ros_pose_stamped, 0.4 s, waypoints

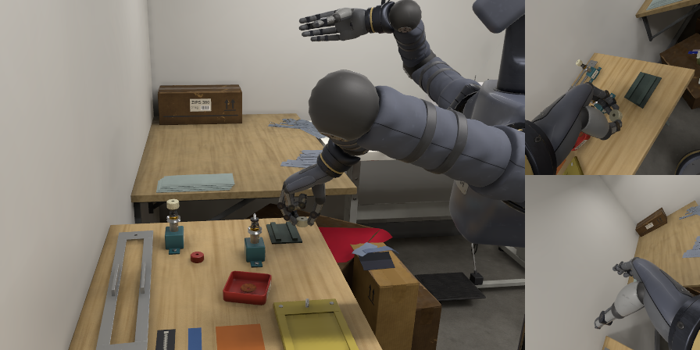R 463 -292 462, 91 37 -17, 37 -93 -4, 96, tips 15 -12 123, 21 106 124, 4 106 125, -13 107 122, -28 104 102. L 438 14 82, 0 0 -100, -98 18 0, 17, tips 16 -30 124, 23 -62 125, 6 -62 125, -10 -40 59, -21 -40 54. Base. Camera 345 1055 545, 16 -93 -33, -98 -17 1
right_pose: {position: {x: 0.4626, y: -0.2921, z: 0.4619}, orientation: {x: -0.754, y: -0.129, z: -0.629, w: 0.137}}
right_gripper: {position: 0.0960}
right_thumb: {thumb_x: 0.0149, thumb_y: -0.0120, thumb_z: 0.1231}
right_index: {index_x: 0.0211, index_y: 0.1056, index_z: 0.1242}
right_middle: {middle_x: 0.0039, middle_y: 0.1063, middle_z: 0.1253}
right_ring: {ring_x: -0.0125, ring_y: 0.1067, ring_z: 0.1216}
right_little: {little_x: -0.0282, little_y: 0.1044, little_z: 0.1022}
left_pose: {position: {x: 0.4376, y: 0.0139, z: 0.0819}, orientation: {x: -0.639, y: 0.769, z: -0.001, w: 0.000}}
left_gripper: {position: 0.0175}
left_thumb: {thumb_x: 0.0158, thumb_y: -0.0297, thumb_z: 0.1238}
left_index: {index_x: 0.0234, index_y: -0.0624, index_z: 0.1250}
left_middle: {middle_x: 0.0056, middle_y: -0.0619, middle_z: 0.1245}
left_ring: {ring_x: -0.0097, ring_y: -0.0400, ring_z: 0.0594}
left_little: {little_x: -0.0212, little_y: -0.0398, little_z: 0.0539}
base: {forward: 0.0000, left: 0.0000, turn_left: 0.000}

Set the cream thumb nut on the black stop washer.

right_pose: {position: {x: 0.4624, y: -0.2919, z: 0.4616}, orientation: {x: -0.754, y: -0.129, z: -0.629, w: 0.137}}
left_pose: {position: {x: 0.4515, y: 0.0194, z: 0.1320}, orientation: {x: -0.738, y: 0.675, z: 0.002, w: 0.001}}
left_gripper: {position: 0.0030}
left_thumb: {thumb_x: 0.0168, thumb_y: -0.0487, thumb_z: 0.1178}
left_index: {index_x: 0.0224, index_y: -0.0524, index_z: 0.1220}
left_middle: {middle_x: 0.0061, middle_y: -0.0536, middle_z: 0.1208}
left_ring: {ring_x: -0.0098, ring_y: -0.0410, ring_z: 0.0573}
left_little: {little_x: -0.0214, little_y: -0.0411, little_z: 0.0514}
base: {forward: -0.0001, left: 0.0000, turn_left: -0.001}
